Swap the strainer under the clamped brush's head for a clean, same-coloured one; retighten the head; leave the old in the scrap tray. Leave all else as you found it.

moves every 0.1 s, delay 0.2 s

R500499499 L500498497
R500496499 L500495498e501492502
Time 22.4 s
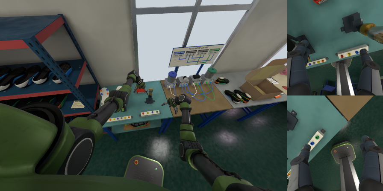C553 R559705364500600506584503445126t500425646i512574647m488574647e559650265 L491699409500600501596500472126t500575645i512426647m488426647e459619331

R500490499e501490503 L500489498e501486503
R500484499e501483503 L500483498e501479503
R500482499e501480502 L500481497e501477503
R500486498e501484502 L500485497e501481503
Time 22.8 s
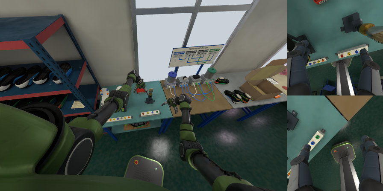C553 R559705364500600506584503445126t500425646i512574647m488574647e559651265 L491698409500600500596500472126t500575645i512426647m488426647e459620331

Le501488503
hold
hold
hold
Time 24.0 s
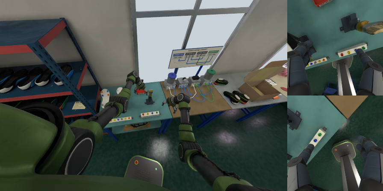C553 R556701363502600504581501441109t500436646i512562647m488562647e558651264 L490699406502600506595500469109t500564646i512438647m488438647e458626326

R453468489496521498500t500504501i500497501m500497501 L498504456517513494500t500489500i500511500m500511500
R451473489497522499500t500516501i500488501m500488501 L499504451518514494500t500489500i500511500m500511500
R451480489499522500500t500504500i500497500m500497500 L500504445518514495500t500489500i500511500m500511500
R452486489501521502500t500516499i500487500m500487500 L501504441518514495500t500499500i500500499m500500499
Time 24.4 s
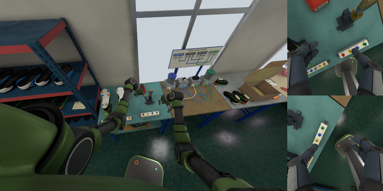C553 R542690360505600498566495425090t500446646i512553647m488553647e553651263 L490700395511597523590500456084t500551646i512450647m488450647e455644307

R457492490503519503500t500496499i500501499m500502499 L502504437519513495500t500491499i500507499m500507499
R463495492504516503500 L503504434519513495500t500497500i500503500m500503500
R473497494503512503500 L504505431518513495500t500495499i500505500m500505500
R481498495502508502500i500503500 L505505430518513496500t500491499i500507500m500507500
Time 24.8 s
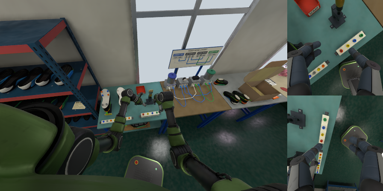C553 R526685357503600498547497412072t500456646i512545647m488545647e547652260 L491701375522588541581507442068t500542646i512458646m488458646e451656281

R490500497501505502500m500501500 L507505430518512496500t500480496i500515498m500515498
R496500498 L508504430518511496500t500496500i500504500m500504500
L508504431517511496500t500507501i500497500m500497500
L508504433516511497500i500493501m500493501
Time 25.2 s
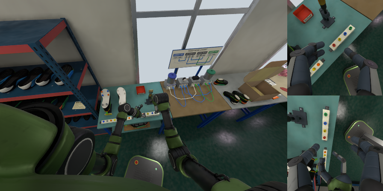C553 R519685356500600500538500407082t500450645i512549647m488549646e545653259 L493703352533576555573517433044t500529644i512468646m488468646e446660252

L507504440515510497500t500507501
L506503448513508498500
L504503461510506498500
L503502473507504499500
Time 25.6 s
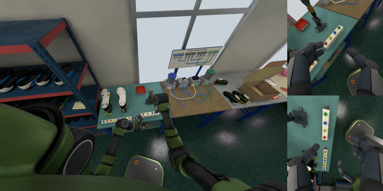C553 R519685356500600500538500407082t500450645i512549647m488549646e545653259 L495704331543563564565527429059t500539645i512463646m488463646e440655227

L502501484504503499500
hold
hold
hold
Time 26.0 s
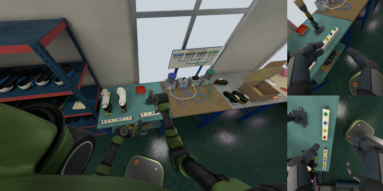C553 R520685356500600500538500407082t500450645i512549647m488549646e545653259 L496705322548558567562532428059t500539646i512463646m488463646e435651217

hold
hold
R500499498
R500499497 L501500498
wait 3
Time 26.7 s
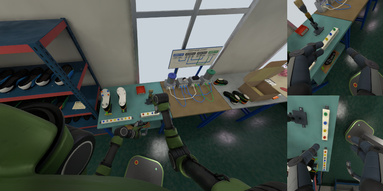C553 R519685356500600500538500407082t500450645i512549647m488549646e545653259 L496705322548557567562532428059t500539646i512463646m488463646e435650216

L500499499
B505498503
B515495509
B526491515
B535487520
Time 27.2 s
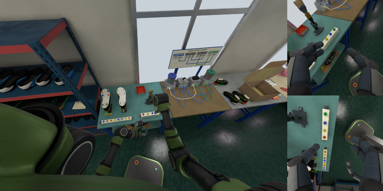C552 R520685356500600500538500407082t500450645i512549647m488549646e545653259 L497705322548557567562532428059t500539646i512463646m488463646e435650217

B542485524
B549483528
B553482530
B555481532
